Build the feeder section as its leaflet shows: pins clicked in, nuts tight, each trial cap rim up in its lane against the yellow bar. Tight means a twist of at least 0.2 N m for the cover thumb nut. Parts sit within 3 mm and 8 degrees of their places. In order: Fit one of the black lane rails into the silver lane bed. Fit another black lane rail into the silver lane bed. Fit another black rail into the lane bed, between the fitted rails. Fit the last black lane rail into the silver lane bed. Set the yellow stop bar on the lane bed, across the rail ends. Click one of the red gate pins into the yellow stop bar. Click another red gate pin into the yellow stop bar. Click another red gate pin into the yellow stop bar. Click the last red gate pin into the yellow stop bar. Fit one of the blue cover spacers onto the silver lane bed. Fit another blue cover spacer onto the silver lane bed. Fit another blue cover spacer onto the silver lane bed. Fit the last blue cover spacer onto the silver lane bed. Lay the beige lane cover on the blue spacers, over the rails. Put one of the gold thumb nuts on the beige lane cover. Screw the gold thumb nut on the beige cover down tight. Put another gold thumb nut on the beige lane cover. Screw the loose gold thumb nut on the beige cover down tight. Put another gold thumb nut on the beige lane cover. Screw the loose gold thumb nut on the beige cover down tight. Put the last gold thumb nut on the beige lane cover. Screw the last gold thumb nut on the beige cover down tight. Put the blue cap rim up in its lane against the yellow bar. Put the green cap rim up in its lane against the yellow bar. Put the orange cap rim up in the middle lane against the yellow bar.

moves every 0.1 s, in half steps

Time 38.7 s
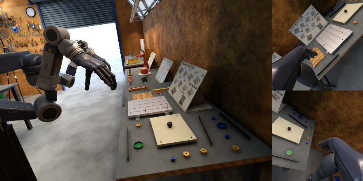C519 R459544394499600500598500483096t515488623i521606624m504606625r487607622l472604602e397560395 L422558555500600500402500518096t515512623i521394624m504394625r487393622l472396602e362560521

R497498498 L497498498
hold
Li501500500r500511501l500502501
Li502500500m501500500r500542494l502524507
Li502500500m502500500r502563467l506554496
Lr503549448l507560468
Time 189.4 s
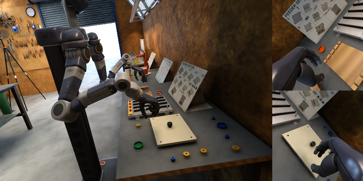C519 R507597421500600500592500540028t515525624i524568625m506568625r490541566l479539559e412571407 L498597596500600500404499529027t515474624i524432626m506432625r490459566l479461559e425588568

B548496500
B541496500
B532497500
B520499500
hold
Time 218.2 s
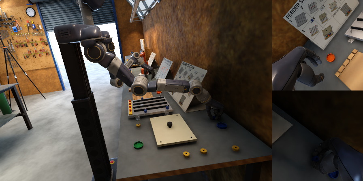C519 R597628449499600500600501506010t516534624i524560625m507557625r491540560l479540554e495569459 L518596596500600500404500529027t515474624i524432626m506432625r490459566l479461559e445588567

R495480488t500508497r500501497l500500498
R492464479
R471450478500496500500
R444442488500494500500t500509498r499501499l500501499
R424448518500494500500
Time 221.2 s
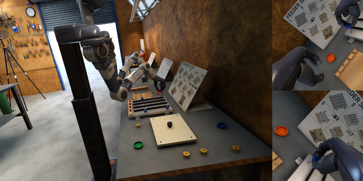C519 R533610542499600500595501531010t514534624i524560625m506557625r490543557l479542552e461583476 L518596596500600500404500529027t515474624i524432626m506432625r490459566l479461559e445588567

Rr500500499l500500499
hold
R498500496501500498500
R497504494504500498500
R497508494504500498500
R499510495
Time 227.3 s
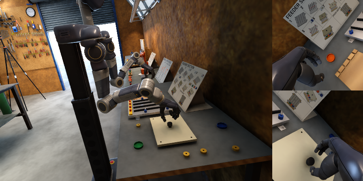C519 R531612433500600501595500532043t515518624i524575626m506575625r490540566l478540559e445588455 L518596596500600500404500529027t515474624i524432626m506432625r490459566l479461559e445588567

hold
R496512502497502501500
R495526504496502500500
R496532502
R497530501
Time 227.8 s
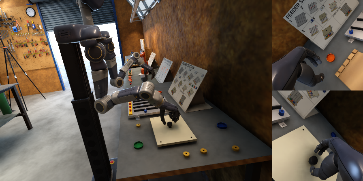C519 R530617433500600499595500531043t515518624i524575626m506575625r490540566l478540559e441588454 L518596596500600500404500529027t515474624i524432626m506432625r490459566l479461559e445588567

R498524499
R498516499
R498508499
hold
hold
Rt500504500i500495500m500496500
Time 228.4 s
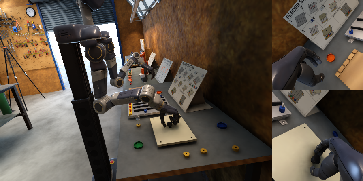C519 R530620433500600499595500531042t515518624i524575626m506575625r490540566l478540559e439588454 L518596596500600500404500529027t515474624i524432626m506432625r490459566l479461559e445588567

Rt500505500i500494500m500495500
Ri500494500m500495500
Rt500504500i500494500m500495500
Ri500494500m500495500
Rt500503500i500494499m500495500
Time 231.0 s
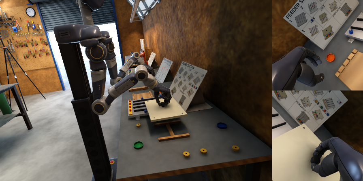C519 R526599459500600498595500531020t515527624i524562625m507562625r490542556l478542551e437588451 L518596596500600500404500529027t515474624i524432626m506432625r490459566l479461559e445588567

R479492606
R477498605503500499500
R478504603
R478508603
R478510603
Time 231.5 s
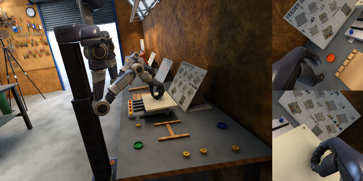C519 R521599488500600499595500531020t515527624i524562625m507562625r490542556l478542551e438588448 L518596596500600500404500529027t515474624i524432626m506432625r490459566l479461559e445588567

R481512596
R483514583
R485514568
R486514555
R489514538
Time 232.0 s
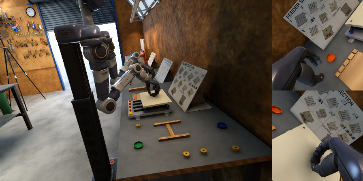C519 R517604509500600499595500531020t515527624i524562625m507562625r490542556l478542551e444589451 L518596596500600500404500529027t515474624i524432626m506432625r490459566l479461559e445588567

R493512524
R495506509
hold
hold
Rt503523493i498490497r500501500
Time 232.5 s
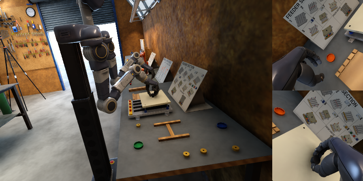C519 R517605513500600499595500531020t515527624i524562625m507562625r490542556l478542551e445589452 L518596596500600500404500529027t515474624i524432626m506432625r490459566l479461559e445588567

hold
hold
R499498497502502501500
R500500496501504503500
hold
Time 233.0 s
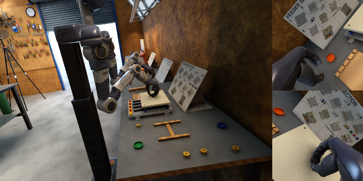C519 R517606513499600500595501530020t516528624i524562625m507562625r490543556l478542551e445589452 L518596596500600500404500529027t515474624i524432626m506432625r490459566l479461559e445588567

R499500497
hold
hold
R497498498
hold
hold
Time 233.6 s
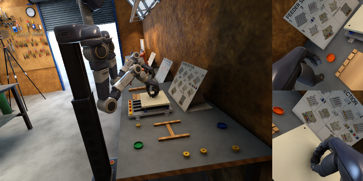C519 R517606512499600499596501530020t516528624i524562625m507562625r490543556l478542551e445589452 L518596596500600500404500529027t515474624i524432626m506432625r490459566l479461559e445588567

hold
hold
R497498498501496498500
R497500498
R497502498503498499500
R498502499
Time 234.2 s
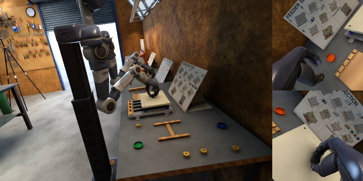C519 R517607512500600501595500532020t516528624i524562625m507562625r490543556l478542551e444589451 L518596596500600500404500529027t515474624i524432626m506432625r490459566l479461559e445588567

R498502499
R498506499
R498508499
R497508498
R497510498
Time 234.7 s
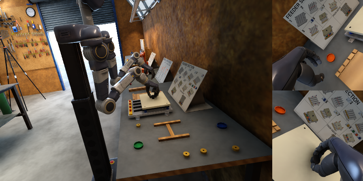C519 R517609512500600501595500532020t516528624i524562625m507562625r490543556l478542551e443589450 L518596596500600500404500529027t515474624i524432626m506432625r490459566l479461559e445588567

R498510499
R499510497t501522492
R499508497
R498508499
R498506499
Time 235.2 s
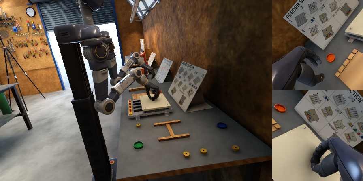C519 R517612512500600501595500532020t516528624i524562625m507562625r490543556l478542551e442588449 L518596596500600500404500529027t515474624i524432626m506432625r490459566l479461559e445588567

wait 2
R497500498t501517495i499492497m499492496
Rt500506499i500497499m500497499
Rt500499500i500501500m500501500
Rt500498500i499502500m500502500
Rt500497500i499503500m500503500
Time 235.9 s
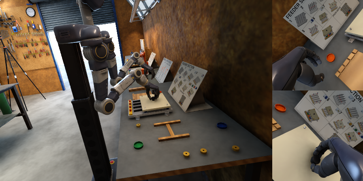C519 R517612512500600501595500532024t516525624i524565626m507564625r490543556l478542551e442588449 L518596596500600500404500529027t515474624i524432626m506432625r490459566l479461559e445588567

Rt500496500i500504500m500504500
Rt500492500i500510500m500510500r500498503l500498504
Rt499495500r500499503l500499503
Rr500498506l501498505
Ri500501500r500499504l500500503
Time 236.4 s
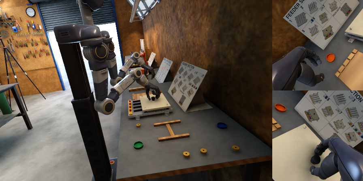C519 R517612512500600501595500532041t515519624i524575626m507574625r490541561l478540555e442588449 L518596596500600500404500529027t515474624i524432626m506432625r490459566l479461559e445588567

R499496497l500500503
R501476494r500500502l500500502
R504458481r500500502
R515464451r500500502l501500501
R525480417t500503500i500498500m500498500r500500502l501499502
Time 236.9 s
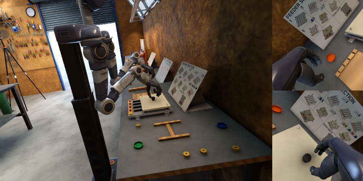C519 R519606505500600501595500532041t515519624i524574626m507575625r490541565l479540558e442588449 L518597596500600500404500529027t515474624i524432626m506432625r490459566l479461559e445588567

R530492402t500506499i499497499m500497499l501499501
R530498397498500499500t500502500i500498500m500498500l500500501
R532500398t500507499i499496499m500496499l500500499
R531502400t500498500i500501500m500501500l500500501
R531502400i500501500m500501500l500500501
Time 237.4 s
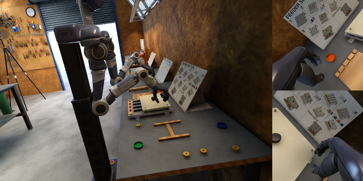C519 R528605477500600500595500532033t515524624i523571625m507572625r490541566l479539560e436588448 L518596596500600500404500529027t515474624i524432626m506432625r490459566l479461559e445588567

R531504400t500497501
R531506400t500499501
R532506398
R532506398l500500499
R531506400e557500529
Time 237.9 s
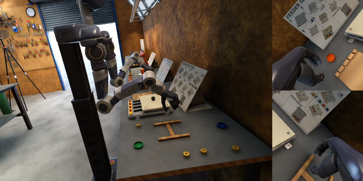C519 R536607449500600501595500532036t515521625i524572625m507572625r490541566l478539560e443589454 L518596596500600500404500529027t515474624i524432626m506432625r490459566l479461559e445588567

R529508399e569496529
R529508403
R531508400
R531510400
R529512399
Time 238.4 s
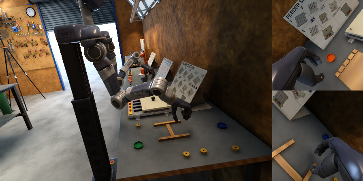C519 R545610422500600501595500532036t515521625i524572625m507572625r490541566l478539559e465586458 L518596596500600500404500529027t515474624i524432626m506432625r490459566l479461559e445588567

R529512399
R530512402
R529514403
R527516411
R525516422
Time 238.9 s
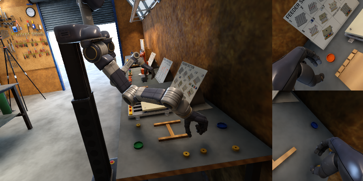C519 R553614396500600501595500532036t515521625i524572625m507572625r490541566l478539559e484577446 L518596596500600500404500529027t515474624i524432626m506432625r490459566l479461559e445588567

R520516435
R514516448498502499500
R509516466
R504514481
R501508494
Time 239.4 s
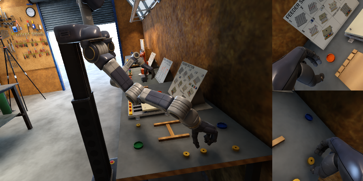C519 R556619386500600501595500531036t515521625i524572625m507572625r490541566l478539559e490572437 L518596596500600500404500529027t515474624i524432626m506432625r490459566l479461559e445588567

hold
hold
hold
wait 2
R502514501
R503528502499500502500
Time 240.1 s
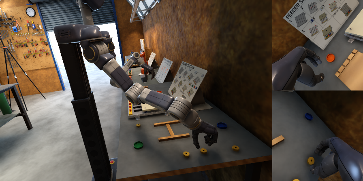C519 R556620386500600500595499531036t515521625i524572625m507572625r490541566l478539559e490572437 L518596596500600500404500529027t515474624i524432626m506432625r490459566l479461559e445588567

R502530501
R499528502
R497524501
R497516501
R497508501
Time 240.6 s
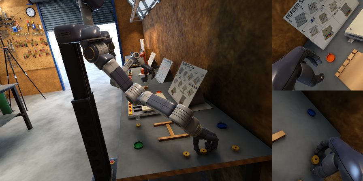C519 R557628386500600500595500531036t515521625i524572625m507572625r490541566l478539559e489572436 L518596596500600500404500529027t515474624i524432626m506432625r490459566l479461559e445588567

Re505496503
hold
Rt500505500i500497501m500497501
Rt500506500i500496501m500496501
Ri500495500m500495500
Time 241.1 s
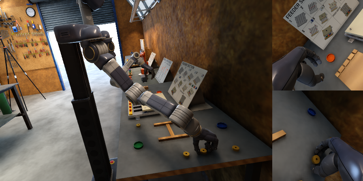C519 R557628386500600500595500531030t515525625i524570626m507570626r490541566l478539559e489572436 L518596596500600500404500529027t515474624i524432626m506432625r490459566l479461559e445587567

Rt500505500i500493500m500494500
Rt500505500i500493500m500494500
Rt500505500i500494500m500494500
Rt500502499i500498499m500498499
Rt500506498i499497498m500497498r500500499l501500499
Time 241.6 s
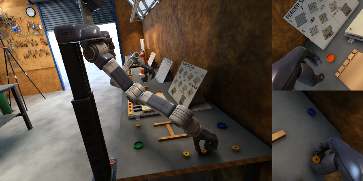C519 R557628386500600500595500531020t515529625i524563626m507564626r490541566l478539559e489572436 L518596596500600500404500529027t515474624i524432626m506432625r490459566l479461559e445587567

Rt501511497i499495498m499496498r500500497l501500497
Rt501511497
Rr500500497l501500497
Rm500495498r500500497
Ri499494499l500500498
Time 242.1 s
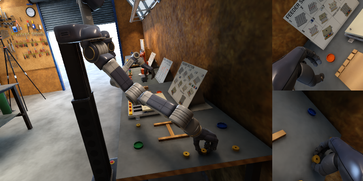C519 R557628386500600500595500531018t515530624i524563625m506564625r490540562l479539555e489572436 L518596596500600500404500529027t515474624i524432626m506432625r490459566l479461559e445587567

Rr500500497l500500498
hold
Rr500501497l500501498
hold
hold
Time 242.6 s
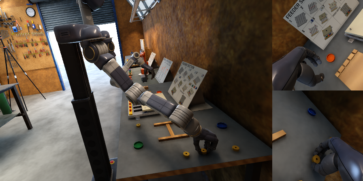C519 R557628386500600500595500531018t515530624i524562626m506564625r490541557l479540552e489572436 L518596596500600500404500529027t515474624i524432626m506432625r490459566l479461559e445587567

R499496502r499501499l500501499
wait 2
Rr500501499l500501499
hold
R497486501
R497466501
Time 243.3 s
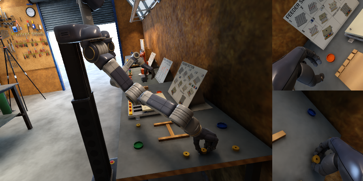C519 R557627386500600500595500531018t515530624i524562626m506564625r490543556l478542551e489572437 L518596596500600500404500529027t515474624i524432626m506432625r490459566l479461559e445587567

R497446501
R499430502
R499426502
R500430500
R500438500
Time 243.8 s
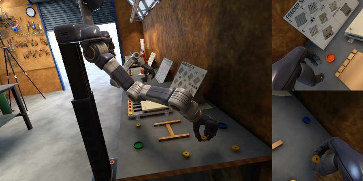C519 R557610386500600500595500531018t515530624i524562626m506564625r490543556l478542551e492570437 L518596596500600500404500529027t515474624i524432626m506432625r490459566l479461559e445587567

R497450501
R497462501
R497472501
R497482501
Rt499509498i499494498
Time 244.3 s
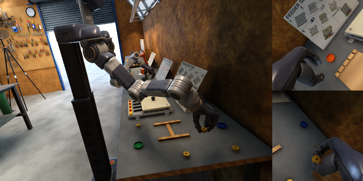C519 R557600386500600500595500531018t515530624i524562626m506564625r490543556l478542551e494568436 L518596596500600500404500529027t515474624i524432626m506432625r490459566l479461559e445587567

hold
hold
B497502500
Rt502510497i499496498 B487509500
B473519500
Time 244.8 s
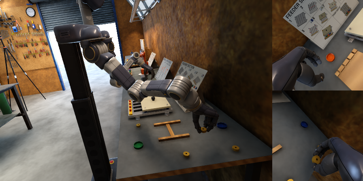C519 R556601387499600500595501531018t514530624i524562625m506564625r490543556l478542551e492568438 L517597597499600501404499529027t515474624i524432626m506432625r490459566l479461559e443587569

B463526500
B460528500
B463526500
B471520500
B484511500
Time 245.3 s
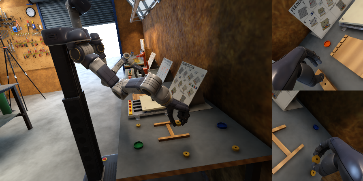C519 R533599401500600499595500531018t515530624i523562625m506564625r490543556l478542551e472568450 L494596611500600500404500529027t515474624i524432626m506432625r490459566l479461559e423587581

hold
hold
hold
hold
hold
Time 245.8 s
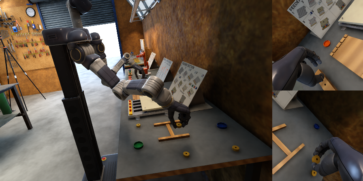C519 R534601400499600500595501531018t515530624i523562625m506564625r490543556l478542551e471568451 L496597610499600501404499529027t515474624i524432626m506432625r490459566l479461559e422587582

hold
hold
hold
hold
R498498503
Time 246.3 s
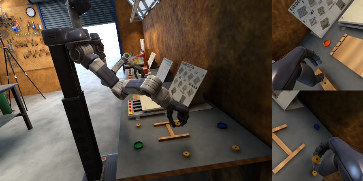C519 R534601401499600500595501531018t515530624i523562625m506564625r490543556l478542551e471568451 L495596610500600500404499529027t515474624i524432626m506432625r490459566l479461559e422587582

R495490520500496500500
R495484544500490500500
R497486572500484500500
R496492593500480500500
R497494603500478500500
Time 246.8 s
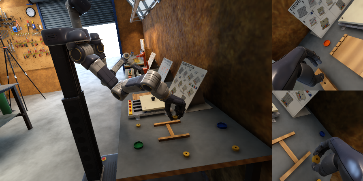C519 R533598415500600500591501542018t515530624i523562625m506564625r490543556l478542551e468572458 L495596610500600500404500529027t515474624i524432626m506432625r490459566l479461559e422587582

R495496606500478500500
R494498608502478501500
R497500607503476499500
R497500607501476498500e478512541
R495502606500476500500
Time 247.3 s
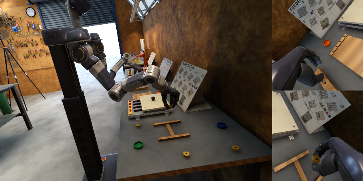C519 R533598445500600499580500560018t515530624i523562625m506564625r490543556l478542551e461578469 L495596610500600500404500529027t515474624i524432626m506432625r490459566l479461559e422587582

R495502606502478501500
R497502607502478501500
R497504607500476500500
R495504606501476498500
R495504606503478499500
